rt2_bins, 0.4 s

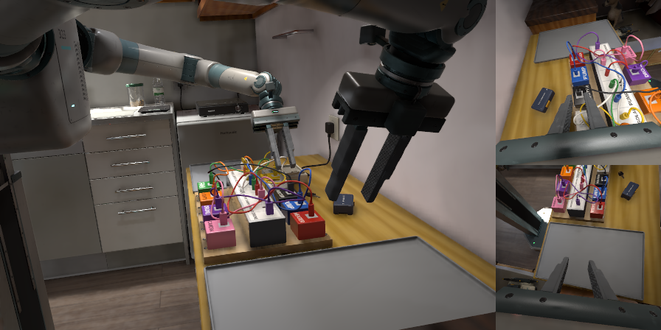R 561 -374 211, -18 39 -90, 98 4 -18, 46. L 594 103 125, 1 -68 -74, -100 2 -2, 27. Base. Camera 334 -862 400, 16 95 -26, 98 -18 -6

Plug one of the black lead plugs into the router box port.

0 128 128 128 128 128 128 163 121 139 173 161 86 67 200 128 128 128
